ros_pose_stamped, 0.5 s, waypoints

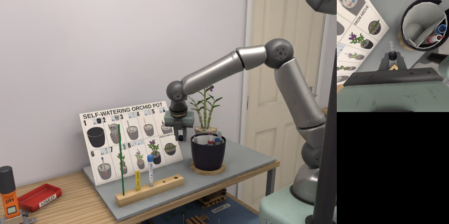R 438 314 180, 25 -25 -93, -71 -71 0, 21. Base. Camera -411 906 562, 82 -51 -25, -54 -84 -2
pose: {position: {x: 0.4381, y: 0.3140, z: 0.1796}, orientation: {x: 0.908, y: -0.377, z: 0.168, w: 0.068}}
gripper: {position: 0.0208}
base: {forward: 0.0000, left: 0.0000, turn_left: 0.000}

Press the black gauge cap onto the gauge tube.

pose: {position: {x: 0.3987, y: 0.2417, z: 0.2286}, orientation: {x: 0.791, y: -0.358, z: 0.451, w: 0.209}}
gripper: {position: 0.0000}
